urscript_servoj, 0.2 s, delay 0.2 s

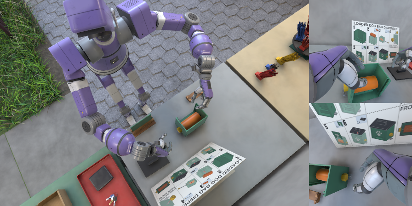R joints 74 20 -39 70 69 -82 58, 571 -23 958, -43 71 -56, 78 -2 -62, 25, tips 15 19 124, 15 75 125, 6 44 74, -10 40 66. L joints 45 62 -25 109 81 -43 36, 519 203 1010, 5 -69 -72, -100 0 -8, 26, tips 15 -26 124, 24 -67 125, 6 -67 125, -10 -40 66. Torso joints 465. Base. Camera 759 -144 2037, -34 16 -93, 58 81 -7
servoj([1.2984, 0.3444, -0.6749, 1.2240, 1.2072, -1.4347, 1.0189]) # right
rq_move(188) # right
set_thumb([0.015, 0.019, 0.124]) # right
set_index([0.015, 0.075, 0.125]) # right
set_middle([0.006, 0.044, 0.074]) # right
set_ring([-0.010, 0.040, 0.066]) # right
servoj([0.7908, 1.0768, -0.4306, 1.8948, 1.4198, -0.7475, 0.6340]) # left
rq_move(186) # left
set_thumb([0.015, -0.026, 0.124]) # left
set_index([0.024, -0.067, 0.125]) # left
set_middle([0.006, -0.067, 0.125]) # left
set_ring([-0.010, -0.040, 0.066]) # left
set_torso([0.465])
set_base([0.000, 0.000, 0.0000])

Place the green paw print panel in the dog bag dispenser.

servoj([1.3149, 0.3878, -0.6468, 1.2543, 1.2392, -1.4859, 1.0175]) # right
set_ring([-0.010, 0.041, 0.065]) # right
servoj([0.8522, 0.9395, -0.5434, 2.1590, 1.0518, -0.9244, 1.0521]) # left
set_index([0.024, -0.066, 0.125]) # left
set_base([0.000, 0.000, -0.0001])
